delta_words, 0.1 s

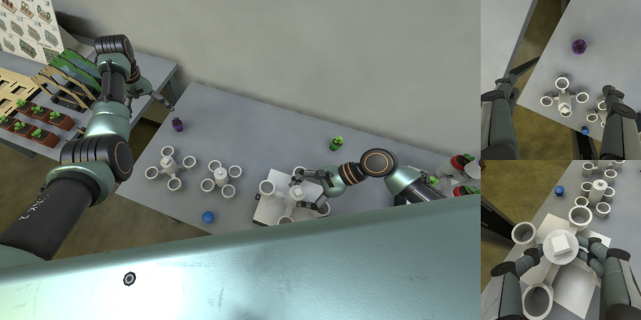R 179 626 199, -66 75 -9, -13 1 99, 44, tips 0 -31 145, 12 30 147, -12 30 147. L -325 589 498, 0 100 0, 99 0 15, 126, tips 0 75 145, 12 -74 147, -12 -74 147. Base. Head -9 63. Camera 1500, 0 89 45, 100 0 0

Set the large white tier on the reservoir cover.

R right 1 up 21 away 2 tipaway 0 open 4t500497500i500503500m500503500 L right 0 B500500500
